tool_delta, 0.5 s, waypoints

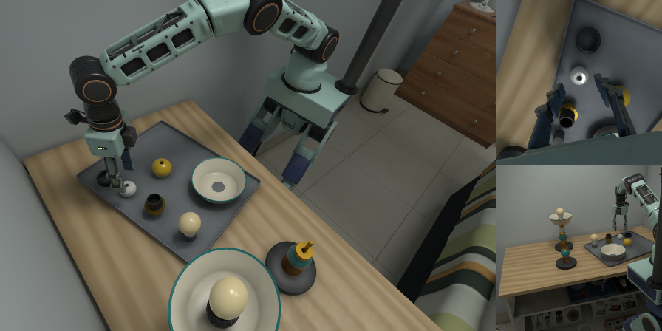R -236 577 417, 0 100 0, -1 0 100, 62. Camera 667, 13 75 65, 99 -17 0

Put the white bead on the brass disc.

R501501557500501500500
